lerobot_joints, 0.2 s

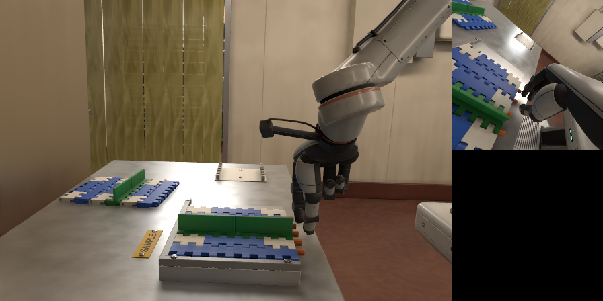R joints -35 19 110 -63 97 110, 485 130 40, -1 -9 -100, 0 -100 9, 20, tips 21 46 177, 33 87 178, 9 88 178, -14 57 94, -30 56 84. Torso joints 452. Base. Camera 612 892 315, 4 -98 -19, -100 -4 2
{"j1.pos": -35.3, "j2.pos": 18.7, "j3.pos": 110.0, "j4.pos": -63.2, "j5.pos": 97.1, "j6.pos": 109.8, "grip.pos": 15, "thumb_x.pos": 21.4, "thumb_y.pos": 45.7, "thumb_z.pos": 176.5, "index_x.pos": 33.4, "index_y.pos": 87.0, "index_z.pos": 177.8, "middle_x.pos": 8.7, "middle_y.pos": 87.5, "middle_z.pos": 178.0, "ring_x.pos": -13.9, "ring_y.pos": 57.2, "ring_z.pos": 94.0, "little_x.pos": -29.9, "little_y.pos": 55.7, "little_z.pos": 84.4, "t1.pos": 451.8, "forward.pos": 0.0, "left.pos": 0.0, "turn_left.pos": 0.0}

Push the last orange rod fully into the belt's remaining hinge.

{"j1.pos": -35.9, "j2.pos": 17.6, "j3.pos": 111.6, "j4.pos": -62.9, "j5.pos": 96.9, "j6.pos": 110.5, "grip.pos": 15, "thumb_x.pos": 21.5, "thumb_y.pos": 45.8, "thumb_z.pos": 176.5, "index_x.pos": 33.5, "index_y.pos": 87.4, "index_z.pos": 177.9, "middle_x.pos": 8.7, "middle_y.pos": 87.7, "middle_z.pos": 178.1, "ring_x.pos": -13.9, "ring_y.pos": 57.2, "ring_z.pos": 94.2, "little_x.pos": -29.5, "little_y.pos": 55.7, "little_z.pos": 84.4, "t1.pos": 451.8, "forward.pos": 0.1, "left.pos": -0.1, "turn_left.pos": 0.0}
